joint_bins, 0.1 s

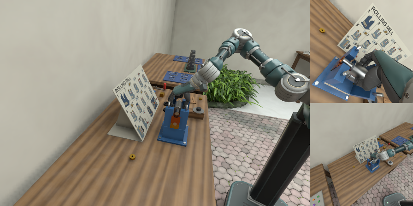R joints 51 130 -68 123 65 -63 80, 235 -591 934, -8 -3 -100, 33 -94 0, 37, tips 14 21 124, 23 73 125, 6 73 125, -10 43 56, -22 42 51. Torso joints 604. Base. Camera 945 -334 1362, -76 -42 -49, -52 85 8

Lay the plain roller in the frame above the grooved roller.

126 126 128 128 126 126 129 58 128 128 128 128 128 128 128 128 128 128 128 128 128 128 128 128 128 128 128
